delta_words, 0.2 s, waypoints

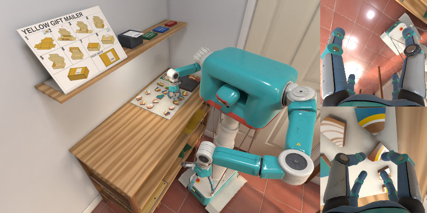R 72 911 1135, 5 100 -2, -7 -2 -100, 45, tips 0 -29 123, 29 0 123, 0 29 124, -29 0 123. L 158 845 421, 0 100 0, -64 0 77, 126, tips 0 73 123, 73 0 123, 0 -73 123, -73 0 123. Base. Camera 1797, -3 66 75, 100 5 0

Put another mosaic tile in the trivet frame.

R left 30 down 4 near 57 ccw 19 tipleft 2 open 1t500500500i500500500m500500500r501500500 L right 0 B500500500
